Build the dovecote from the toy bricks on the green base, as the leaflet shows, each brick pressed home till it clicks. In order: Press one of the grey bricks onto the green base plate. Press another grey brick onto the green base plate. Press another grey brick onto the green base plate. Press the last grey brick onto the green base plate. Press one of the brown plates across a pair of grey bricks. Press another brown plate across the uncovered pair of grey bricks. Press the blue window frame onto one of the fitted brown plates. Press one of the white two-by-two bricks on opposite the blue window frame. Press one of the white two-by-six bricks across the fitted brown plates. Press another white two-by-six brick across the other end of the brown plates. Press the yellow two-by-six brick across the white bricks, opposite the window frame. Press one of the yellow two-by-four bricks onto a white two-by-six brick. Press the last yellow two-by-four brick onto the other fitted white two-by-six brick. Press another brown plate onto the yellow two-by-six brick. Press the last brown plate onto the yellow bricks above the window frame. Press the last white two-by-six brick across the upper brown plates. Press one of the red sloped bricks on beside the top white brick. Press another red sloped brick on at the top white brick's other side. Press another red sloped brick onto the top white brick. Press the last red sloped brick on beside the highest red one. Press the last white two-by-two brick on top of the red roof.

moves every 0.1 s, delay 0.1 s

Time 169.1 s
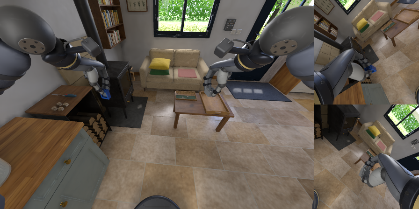C544 R552560330500600500486500599025t515528624i524568625m507568625r490543556l478541551e623549282 L449559331500600500487501401010t515467624i524442626m506441625r490457556l478458551e379550283 E500543

L502500500 B534499457
B539498452
B543498448
B546498443
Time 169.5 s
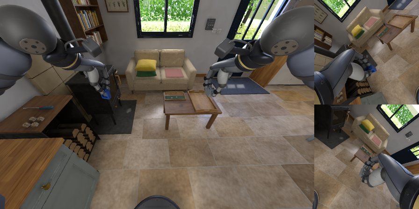C543 R552560330500600500486500599025t515528624i524568625m507568625r490543556l478541551e622549283 L450559331500600501487501401010t515467624i524442626m506441625r490457556l478458551e378550279 E500543

B550497439
B554497433
B557496430
R502500501 B559496427
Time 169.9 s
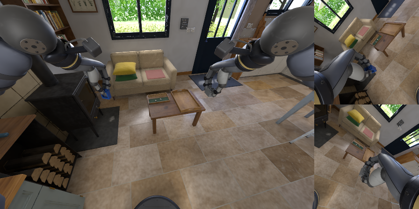C543 R552560330500600500486500599025t515528624i524568625m507568625r490543556l478541551e624549282 L450560331500600501487501401010t515467624i524442626m506441625r490457556l478458551e380550283 E500543

L502500501 B562496424
R502500500 B565495422
B566495418
B567495417
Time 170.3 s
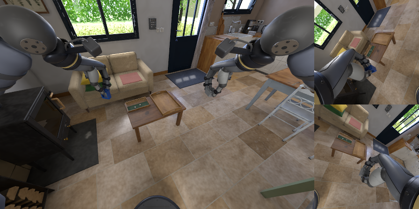C544 R552560330500600500486500599025t515528624i524568625m507568625r490543556l478541551e624549281 L450560331500600500487500401010t515467624i524442626m506441625r490457556l478458551e380550283 E500543

Rt506534485i497482494 B569494416
B570494414
B570494415
B570494416
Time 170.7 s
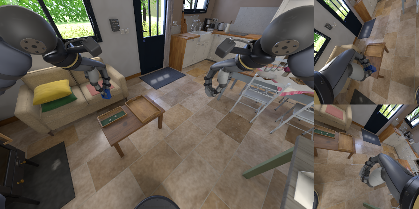C544 R552560330500600500486500599025t517528624i523569625m507568625r490543556l478541551e622549281 L450560331500600500487500401010t515467624i524442626m506441625r490457556l478458551e378550276 E500543

B570494416
Rt503533486m499485495 L502499499 B569494417
B567494418
B566494420
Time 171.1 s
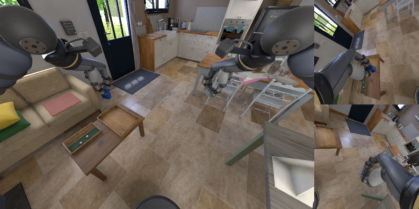C544 R552560330500600500486500599025t517528624i523569625m507568625r490543556l478541551e624549281 L450560331500600500487500401010t515467624i524442626m506441625r490457556l478458551e380550283 E500543

B564495423
B562495426
Rt502533486m499485494 B559495428
B557495431
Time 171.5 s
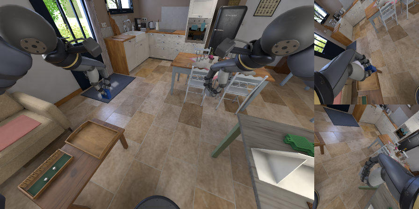C544 R552560330500600500486500599025t517528624i523569625m507568625r490543556l478541551e624549281 L450560331500600500487500401010t515467624i524442626m506441625r490457556l478458551e380550283 E500543

B554496436
B550496441
B546497445
B542497451
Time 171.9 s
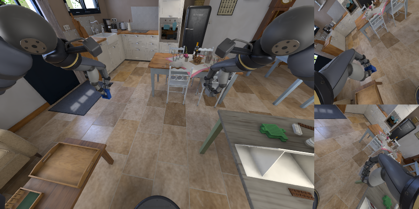C544 R552560330500600500486500599025t516528624i523569625m507568625r490543556l478541551e623549281 L450560331500600500487500401010t515467624i524442626m506441625r490457556l478458551e380550283 E500543

R499499498 B538497457
Rt501533486 L499499498 B534498462
B529498469
Lt502481493m500508497 B524499475
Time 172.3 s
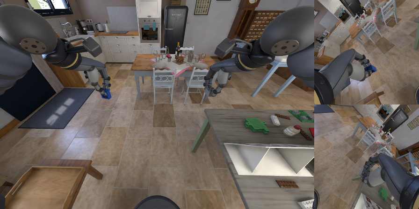C544 R552560330500600500486500599025t515528624i523569625m507569625r490543556l478541551e622549281 L449559331500600500487500401010t515467624i524442626m506441625r490457556l478458551e378550280 E500543

B519499481
L499499497 B515499487
R498499498 B510499491
B504499496
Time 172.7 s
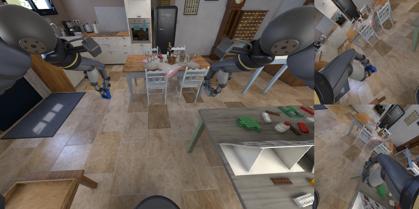C544 R552560330500600500486500599025t514529624i523569625m507569625r490543556l478541551e623549281 L449559331500600500487500401010t514467624i524443626m507440625r490457556l478458551e379550282 E500543

B502499498
B505499498
B511499498
B517499500
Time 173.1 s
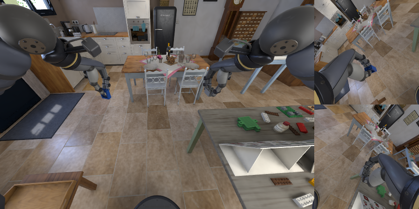C543 R552559330500600500486500599025t514529624i523569625m507569625r490543556l478541551e623549283 L449559331500600501487501401010t514467624i524443626m507440625r490457556l478458551e379550283 E500543

B523499504
B528500507
L499501501 B533500510
Lt504481493 B538500510
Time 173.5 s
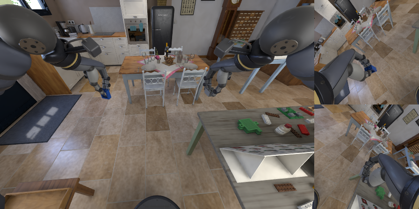C544 R551560330500600500486500599025t514529624i523569625m507569625r490543556l478541551e623549282 L449559331500600500487500401010t514467624i524443626m507440625r490457556l478458551e379550283 E500543

B543501510
B548501510
B552501508
B556501507
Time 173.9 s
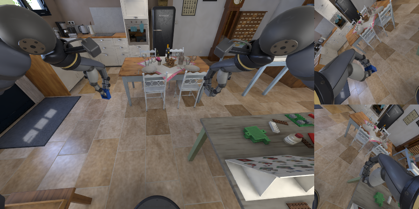C543 R551560330500600500486500599025t514529624i523569625m507569625r490543556l478541551e623549280 L449559331500600501487501401010t515467624i524442626m507441625r490457556l478458551e379550281 E500543

B559502507
B562502506
B565502503
B568502502
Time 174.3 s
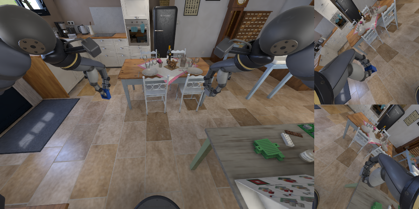C543 R551560330500600500486500599025t514529624i523569625m507569625r490543556l478541551e623549282 L449559331500600501487501401010t515467624i524442626m507441625r490457556l478458551e379550283 E500543

B571502501
B573502500
B574501498
B574501497
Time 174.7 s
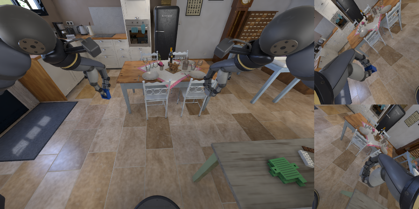C544 R551560330500600500486500599025t514529624i523569625m507569625r490543556l478541551e623549278 L449559331500600500487500401010t515467624i524442626m507441625r490457556l478458551e379550279 E500543

Rt504532486m499483493 B574501498
B575501499
B575501498
B574501498
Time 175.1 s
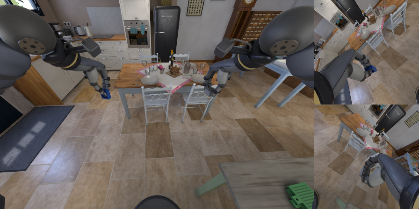C544 R551560330500600500486500599025t514528624i523568625m507569625r490543556l478541551e623549278 L449559331500600500487501401010t515467624i524442626m507441625r490457556l478458551e379550279 E500543

B573501498
B571500498
B569500498
B567500499
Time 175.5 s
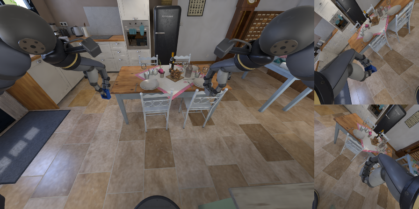C544 R551560330500600500486500599025t514528624i523568625m507569625r490543556l478541551e623549282 L449560331500600500487500401010t515467624i524442626m507441625r490457556l478458551e379550283 E500543

B565500500
B561500500
B557500500
B554500500
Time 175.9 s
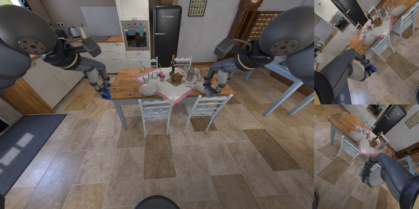C544 R551560330500600500486500599025t514528624i523568625m507569625r490543556l478541551e623549281 L449560330500600500487500401010t515467624i524442626m507441625r490457556l478458551e379550282 E500543

B550500500
B545500500
B541500500
B536500500
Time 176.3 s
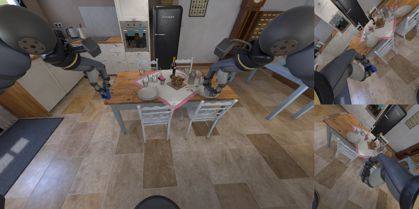C544 R551560330500600500486500599025t514528624i523568625m507569625r490543556l478541551e623549279 L449560331500600500487500401010t515467624i524442626m507441625r490457556l478458551e379550280 E500543

B531500500
B525500500
B520500500
L500499498 B515500500
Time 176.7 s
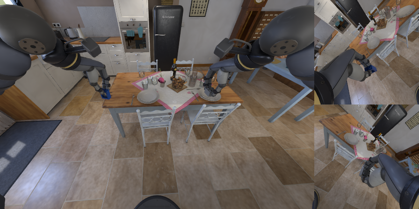C544 R551560330500600500486500599025t514528624i523568625m507569625r490543556l478541551e623549281 L449560330500600500487500401010t515467624i524442626m507441625r490457556l478458551e379550282 E500543

B509500501
B504500501
B503500498
B507500492
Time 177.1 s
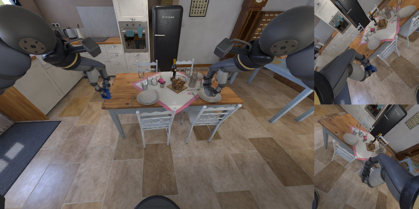C544 R551560330500600500486500599025t514528624i523568625m507569625r490543556l478541551e623549281 L449560331500600500487500401010t515467624i524442626m507441625r490457556l478458551e379550282 E500543

B512500485
B518500477
R502502504 Lt503481494m499509496 B523500470
Rt505533487 B528499463
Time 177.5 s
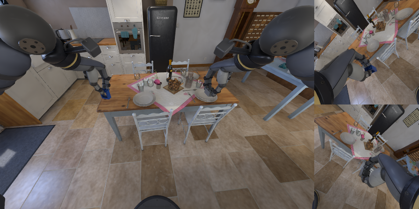C544 R552560330500600500486500599025t514528624i523568625m507569625r490543556l478541551e623549282 L449559331500600501487501401010t515467624i524443626m507441625r490457556l478458551e379550283 E500543

L502500501 B532499456
B537499451
B542498446
B546498440
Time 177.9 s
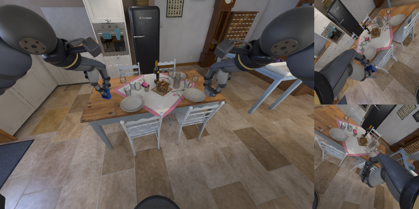C543 R552560330500600500486500599025t515528624i523568625m507568625r490543556l478541551e622549282 L450559331500600501487501401010t515467624i524443626m507441625r490457556l478458551e378550279 E500543

R502501502 B549497436
B553497431
B556496427
B559496424
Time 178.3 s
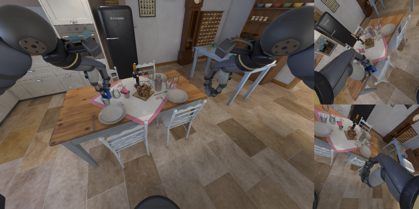C544 R552560330500600500486500599025t515528624i523568625m507568625r490543556l478541551e622549282 L450559331500600500487501401010t515467624i524443626m507441625r490457556l478458551e378550277 E500543

L502500501 B561495421
B564495419
B565494417
B566494416
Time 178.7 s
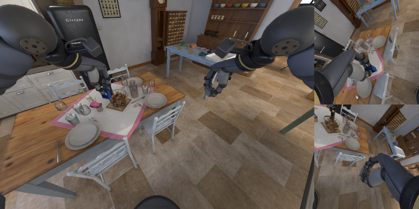C544 R552560330500600500486500599025t515528624i523568625m507568625r490543556l478541551e622549282 L450560331500600500487500401010t515467624i524443626m507441625r490457556l478458551e378550276 E500543

B567494416
B568494417
B568494415
B567494416
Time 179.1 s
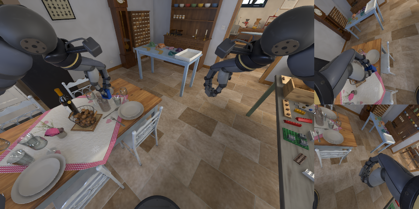C544 R552560330500600500486500599025t515528624i523568625m507568625r490543556l478541551e622549282 L450560331500600500487500401010t515467624i524443626m507441625r490457556l478458551e378550276 E500543

B566494418
B565494419
B564495421
B562495424
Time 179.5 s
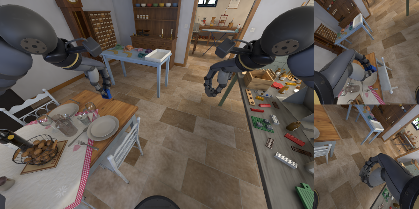C544 R552560330500600500486500599025t515528624i523568625m507568625r490543556l478541551e622549281 L450560331500600500487500401010t515467624i524443626m507441625r490457556l478458551e378550276 E500543

Rt503533486 B559495426
B556495429
B553496435
B549496440
